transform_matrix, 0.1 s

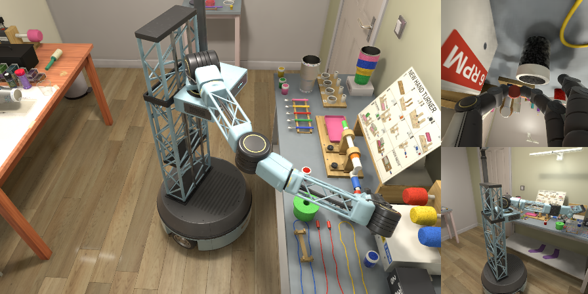R 830 -135 68, -26 75 -61, -88 -44 -17, 19, tips 0 -23 174, 30 94 176, 0 20 177, -30 94 176. Base. Camera 743 -1064 1132, -35 62 -70, 88 47 -3
matrix: 0.399 -0.880 -0.258 0.830 -0.496 -0.444 0.747 -0.135 -0.771 -0.170 -0.613 0.068; gripper: 0.019; thumb: 0.000 -0.023 0.174; index: 0.030 0.094 0.176; middle: 0.000 0.020 0.177; ring: -0.030 0.094 0.176
base: 0.000 0.000 0.000

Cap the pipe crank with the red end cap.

matrix: 0.400 -0.880 -0.255 0.833 -0.500 -0.443 0.744 -0.133 -0.768 -0.170 -0.618 0.064; gripper: 0.005; thumb: 0.000 -0.012 0.171; index: 0.030 0.089 0.178; middle: 0.000 0.001 0.170; ring: -0.030 0.090 0.178
